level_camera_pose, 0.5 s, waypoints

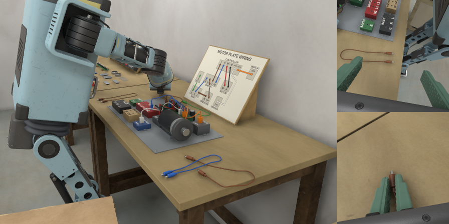R -42 503 1673, 1 58 82, 100 0 -2, 10. L -397 268 1643, 32 71 -62, -88 -1 -47, 99. Base. Camera 518, 0 35 94, 100 0 0
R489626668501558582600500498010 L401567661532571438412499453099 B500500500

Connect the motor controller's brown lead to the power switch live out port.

R489614667503565576600500495000 L401567661533571438412500453099
